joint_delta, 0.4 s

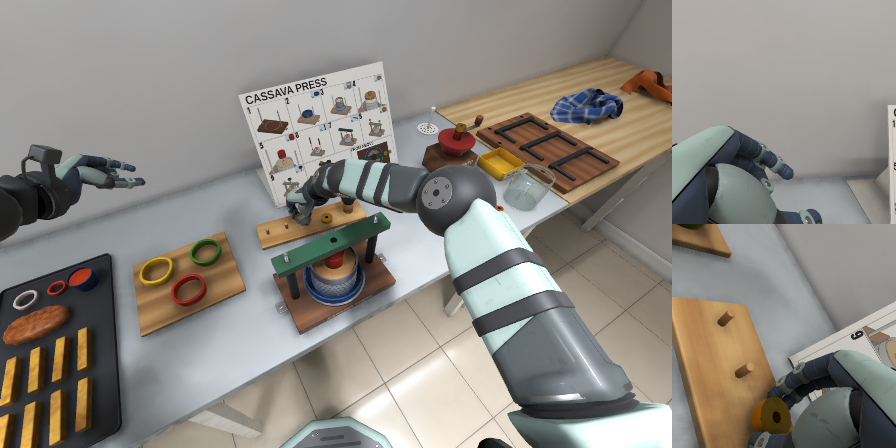R joints 102 -4 40 56 15 -17 -49, 639 41 26, -1 0 -100, 73 69 -1, 27, tips 13 18 105, 20 57 106, 5 58 105, -8 34 55. L joints 144 81 51 116 41 12 -2, 551 314 270, 49 -66 -57, -81 -59 -1, 20, tips 13 -17 105, 13 -62 106, 6 -36 62, -8 -34 55. Torso joints 757. Base. Head -5 50. Camera 131 -5 606, 63 -6 -77, -9 -100 0

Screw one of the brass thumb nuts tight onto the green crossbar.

R529506504520504485502483t502519495i499491498m499492497r500500496 L501501500501501500500500t500500500i500500500m500500499r500500499 B500500500 E501500
